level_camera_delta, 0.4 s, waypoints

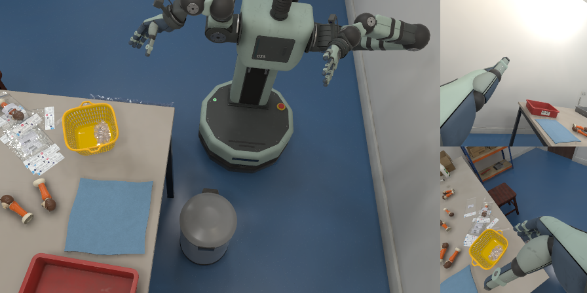R -152 792 751, -47 58 -66, -53 40 74, 81, tips 13 -10 103, 18 89 104, 3 90 105, -11 90 102. L 338 824 754, -93 25 -27, -17 37 91, 24, tips 47 -87 63, 22 -119 83, 3 -128 85, -15 -122 82. Camera 1921, 8 87 49, 100 -9 0

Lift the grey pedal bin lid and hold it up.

R500542500 L500541500500500500501t499500500i500499499m501500500r500500500
